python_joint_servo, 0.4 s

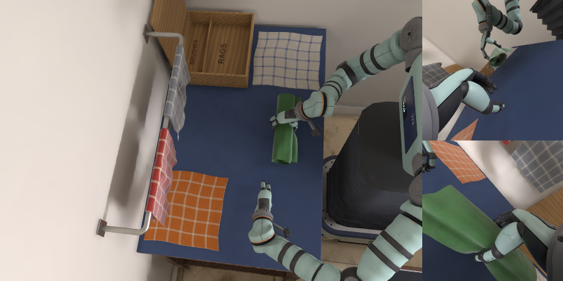R joints 35 12 -39 120 46 -134 99, 439 -40 94, 4 0 -100, 100 -3 4, 54, tips 13 -1 104, 18 64 105, 3 65 105. L joints 49 62 -62 82 -46 58 66, 482 188 46, 4 -47 -88, -8 88 -48, 29, tips 13 -19 104, 18 -60 105, 3 -60 105. Torso joints 235. Base. Camera 506 538 1364, 13 -37 -92, -99 -12 -9
right.servo_j([0.606, 0.209, -0.678, 2.090, 0.800, -2.340, 1.732])
right.gripper.move(0.054)
right.move_thumb(0.013, -0.001, 0.104)
right.move_index(0.018, 0.064, 0.105)
right.move_middle(0.003, 0.065, 0.105)
left.servo_j([0.856, 1.080, -1.078, 1.438, -0.809, 1.018, 1.150])
left.gripper.move(0.029)
left.move_thumb(0.013, -0.019, 0.104)
left.move_index(0.018, -0.060, 0.105)
left.move_middle(0.003, -0.060, 0.105)
torso.move(0.235)
base.move(0.000, 0.000, 0.000)

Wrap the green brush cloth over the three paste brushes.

right.servo_j([0.620, 0.343, -0.578, 2.135, 0.867, -2.263, 1.647])
right.gripper.move(0.039)
right.move_thumb(0.013, 0.018, 0.104)
right.move_index(0.018, 0.053, 0.103)
right.move_middle(0.003, 0.058, 0.104)
